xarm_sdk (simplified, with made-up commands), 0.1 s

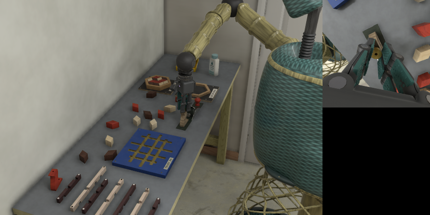R 527 65 104, 0 1 -100, 84 -54 0, 18. Base. Camera -208 1326 957, 49 -71 -51, -83 -56 -1
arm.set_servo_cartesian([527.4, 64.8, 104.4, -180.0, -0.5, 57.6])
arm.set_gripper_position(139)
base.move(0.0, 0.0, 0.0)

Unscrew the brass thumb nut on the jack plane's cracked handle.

arm.set_servo_cartesian([526.7, 63.5, 105.2, -180.6, -0.3, 76.6])
arm.set_gripper_position(66)
base.move(0.2, 0.0, 0.0)
